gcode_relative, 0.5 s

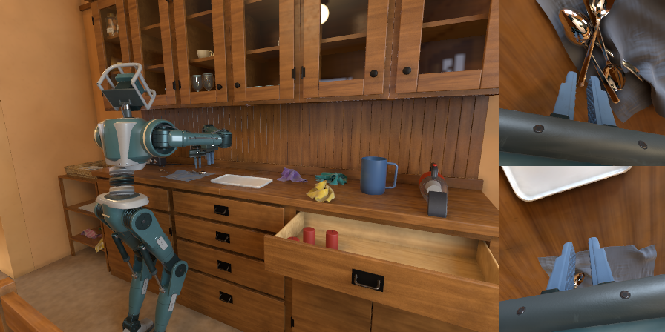R 486 -116 290, 0 0 -100, -100 -4 0, 18. L 572 86 227, 1 0 -100, -81 58 -1, 15. Base. Camera -770 -1289 599, 80 56 -20, 57 -82 -3

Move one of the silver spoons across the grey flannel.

T2 G91 G1 X0.0 Y0.0 Z-11.0 A0.1 B0.2 C0.4 S14.7
